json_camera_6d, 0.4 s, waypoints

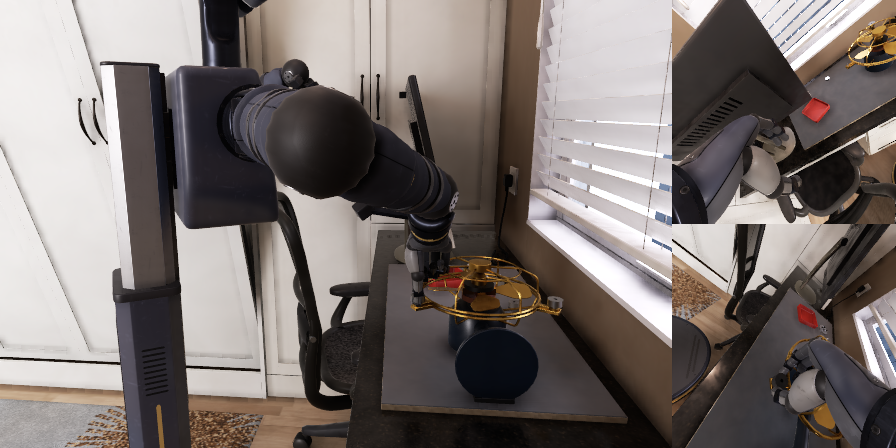R 142 122 826, 2 97 23, 15 -23 96, 9, tips 16 30 124, 16 65 125, 7 44 73, -10 40 64, -22 39 58. L -3 -204 1277, 1 97 23, -100 -1 9, 56, tips 15 -11 124, 23 -83 125, 7 -82 125, -10 -40 66, -21 -39 60. Base. Camera 454, -2 -97 -23
{"right": {"position": [0.142, 0.122, 0.826], "rotation": [-0.988, -0.011, 0.152, 0.150, -0.227, 0.962], "gripper": 0.009, "thumb": [0.016, 0.030, 0.124], "index": [0.016, 0.065, 0.125], "middle": [0.007, 0.044, 0.073], "ring": [-0.010, 0.040, 0.064], "little": [-0.022, 0.039, 0.058]}, "left": {"position": [-0.003, -0.204, 1.277], "rotation": [-0.087, 0.235, -0.968, -0.996, -0.011, 0.087], "gripper": 0.056, "thumb": [0.015, -0.011, 0.124], "index": [0.023, -0.083, 0.125], "middle": [0.007, -0.082, 0.125], "ring": [-0.010, -0.040, 0.066], "little": [-0.021, -0.039, 0.060]}, "base": [0.000, 0.000, 0.000]}

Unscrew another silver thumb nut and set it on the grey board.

{"right": {"position": [0.142, 0.123, 0.826], "rotation": [-0.862, 0.130, -0.490, -0.507, -0.186, 0.842], "gripper": 0.000, "thumb": [0.017, 0.047, 0.119], "index": [0.018, 0.046, 0.119], "middle": [0.007, 0.044, 0.069], "ring": [-0.010, 0.040, 0.060], "little": [-0.021, 0.040, 0.054]}, "left": {"position": [-0.002, -0.203, 1.277], "rotation": [-0.087, 0.235, -0.968, -0.996, -0.011, 0.086], "gripper": 0.056, "thumb": [0.015, -0.012, 0.124], "index": [0.023, -0.083, 0.125], "middle": [0.007, -0.083, 0.125], "ring": [-0.010, -0.040, 0.067], "little": [-0.021, -0.039, 0.060]}, "base": [0.000, 0.000, 0.000]}
